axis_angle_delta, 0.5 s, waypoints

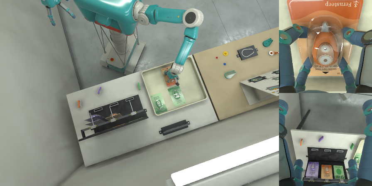R 333 -68 497, 0 0 -100, 0 100 0, 126, tips 0 -73 123, 72 0 123, 0 72 123, -72 0 123. L 288 599 28, 1 1 -100, 99 -11 1, 61, tips 0 37 123, 38 0 123, 0 -37 123, -37 0 123. Base. Camera 662 488 1201, -14 -5 -99, -38 93 0

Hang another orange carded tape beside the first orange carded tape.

right position: 0.0 0.0 0.0
left position: 0.2 -0.3 4.8; rotation: 0.11 0.04 -0.99 5.0; gripper: 4.6; thumb: 0.0 -1.1 -0.3; index: -1.7 0.0 -0.4; middle: 0.0 1.5 -0.4; ring: 1.6 0.0 -0.4
base: 0.0 0.0 0.0
